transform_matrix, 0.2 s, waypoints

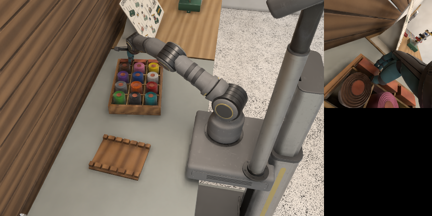R 544 -412 866, 18 3 -98, 14 -99 -1, 27, tips 12 18 105, 18 58 106, 3 57 105. Base. Camera 135 865 1878, 13 -69 -71, -98 -19 0
matrix: 0.973 0.144 0.179 0.544 0.140 -0.990 0.033 -0.412 0.182 -0.007 -0.983 0.866; gripper: 0.027; thumb: 0.012 0.018 0.105; index: 0.018 0.058 0.106; middle: 0.003 0.057 0.105
base: 0.000 0.000 0.000

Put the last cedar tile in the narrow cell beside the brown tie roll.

gripper: 0.034; thumb: 0.013 0.017 0.105; index: 0.018 0.062 0.105; middle: 0.003 0.064 0.105
